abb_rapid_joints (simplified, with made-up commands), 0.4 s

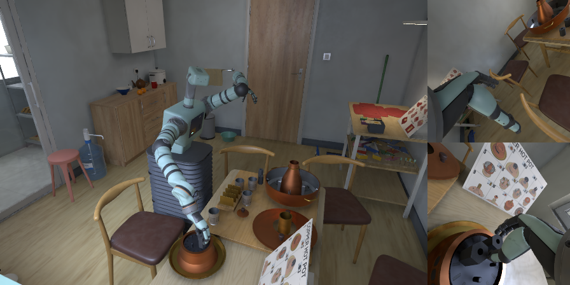R joints 69 92 -87 45 140 -42 -1, 508 -733 872, 0 1 -100, 88 -48 0, 38, tips 12 14 104, 18 65 105, 3 64 105. L joints 129 17 87 124 34 144 8, 350 445 1103, 0 0 -100, -100 9 0, 81, tips 13 10 103, 18 -89 104, 3 -90 105. Torso joints 180. Base. Camera 876 -1447 1658, -36 83 -42, 92 39 -1
T_ROB_R: MoveAbsJ [68.7,91.8,-87.4,45.3,139.6,-42.3,-0.7], v10, fine, tool0;
T_ROB_R: g_MoveTo 37.8;
T_ROB_R: Set_thumb [12.3,14.1,104.2];
T_ROB_R: Set_index [17.7,64.6,105.4];
T_ROB_R: Set_middle [3.2,64.5,105.0];
T_ROB_L: MoveAbsJ [128.8,17.3,87.0,123.5,33.8,143.5,7.8], v10, fine, tool0;
T_ROB_L: g_MoveTo 80.6;
T_ROB_L: Set_thumb [12.7,10.4,103.3];
T_ROB_L: Set_index [17.8,-89.0,104.3];
T_ROB_L: Set_middle [3.4,-89.5,105.2];
Set_torso [179.9];
Set_base [0.0,0.0,0.0];

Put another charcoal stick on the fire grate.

T_ROB_R: MoveAbsJ [70.9,93.1,-87.3,46.2,137.9,-44.4,1.4], v40, fine, tool0;
T_ROB_R: g_MoveTo 37.9;
T_ROB_R: Set_thumb [12.5,13.9,103.8];
T_ROB_R: Set_index [17.7,65.1,105.0];
T_ROB_R: Set_middle [3.3,64.8,104.9];
T_ROB_L: MoveAbsJ [128.8,17.4,87.1,123.5,33.8,143.5,7.7], v10, fine, tool0;
Set_base [-0.1,0.0,0.0];
